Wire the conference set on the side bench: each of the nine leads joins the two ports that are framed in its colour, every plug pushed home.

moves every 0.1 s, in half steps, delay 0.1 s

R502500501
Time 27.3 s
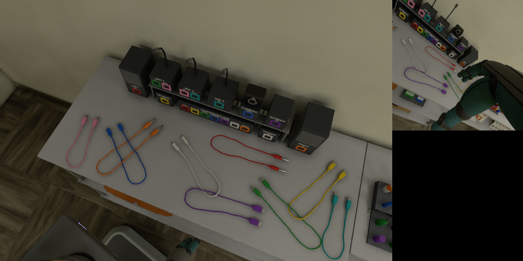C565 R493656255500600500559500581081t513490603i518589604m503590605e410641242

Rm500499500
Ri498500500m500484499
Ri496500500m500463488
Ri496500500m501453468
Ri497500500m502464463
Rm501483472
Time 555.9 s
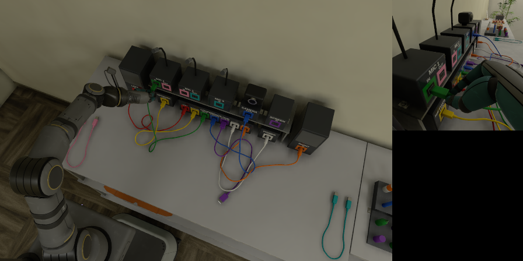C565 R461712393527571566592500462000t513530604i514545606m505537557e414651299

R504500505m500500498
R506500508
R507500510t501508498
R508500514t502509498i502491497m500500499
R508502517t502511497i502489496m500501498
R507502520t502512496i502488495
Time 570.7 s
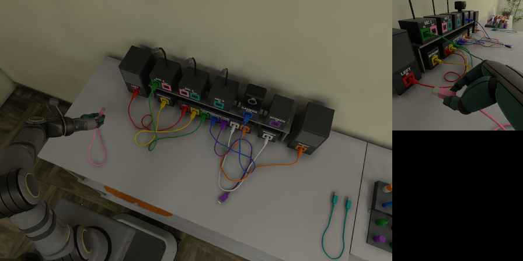C565 R415722375519570569596500473003t516527604i515549606m505538552e405646288

R515496496500502500500
R515496496
R515496496
R515496496
R515494496
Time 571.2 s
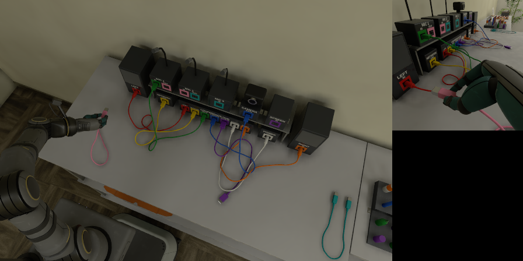C565 R418721374520570569596500472003t516527604i515549606m505538552e406646287

R513494498
R514496499t499515495
R514496499
R515496496
R515496496500502500500
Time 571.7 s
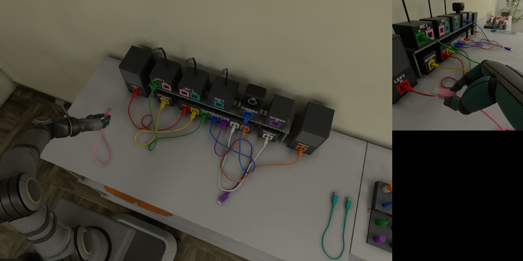C565 R421720373519570569596500472003t514528604i515549606m505538552e407645286

R515496496
R516496498
R515494496
R515496496t503515495
R515496496
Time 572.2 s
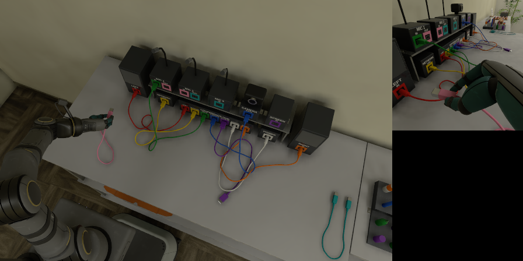C565 R424719372520570569596500471003t514528604i515549606m505538552e408644284

R515496496
R515496496
R513496498
R514496499500502500500
R516496498
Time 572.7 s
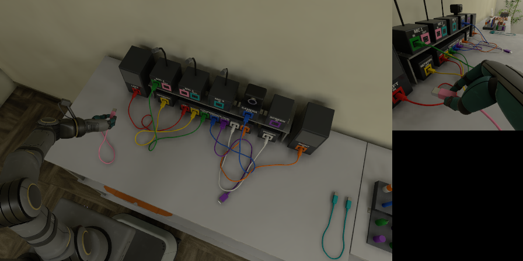C565 R427719372520570568596500471003t515527604i515548606m505538552e409644283

R515496496
R515496496
R515496496
R515496496
R515494496
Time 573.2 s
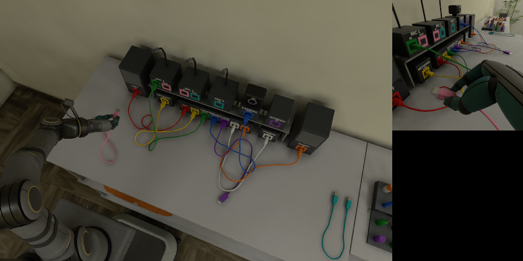C565 R430718371521570568596500471003t515527604i515548606m505538552e410643282

R513494498
R514494499
R516496498
R515496496500502500500
R515496496
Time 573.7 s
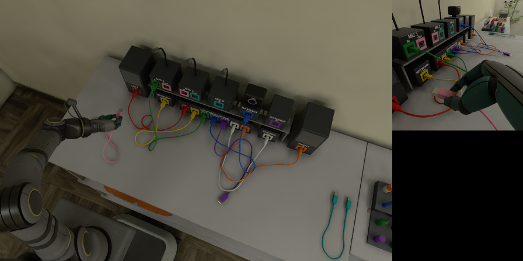C565 R433717370521570568596500470003t515527604i515548606m505538552e410643280

R515496496
R515496496
R515496496
R513496498
R514496499
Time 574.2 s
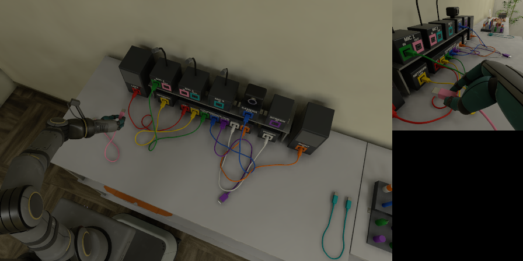C565 R436716370521570568595500470003t515527604i515548606m505538552e411643279

R516496498
R515496496500502500500
R515496496
R515496496
R515496496
